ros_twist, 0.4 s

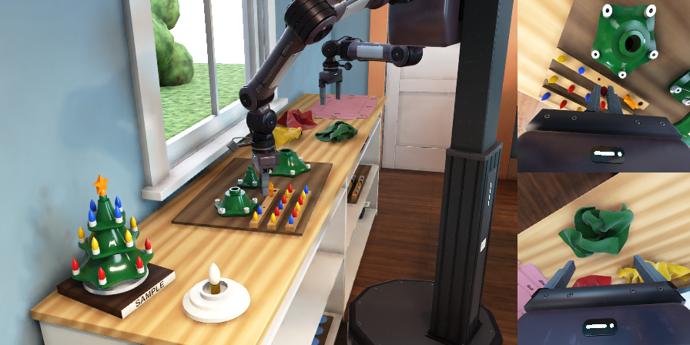R 582 -309 165, 0 0 -100, 0 100 0, 110. L 320 459 74, 0 0 -100, 78 -63 0, 12. Base. Camera -533 1470 626, 61 -71 -35, -77 -64 -4

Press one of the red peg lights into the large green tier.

right_twist: {linear: {x: -0.001, y: -0.001, z: 0.000}, angular: {x: 0.00, y: 0.00, z: 0.00}}
right_gripper: {position: 0.110}
left_twist: {linear: {x: 0.071, y: -0.194, z: 0.074}, angular: {x: 0.00, y: -0.01, z: 0.19}}
left_gripper: {position: 0.000}
cmd_vel: {linear: {x: 0.000, y: 0.000}, angular: {z: 0.000}}
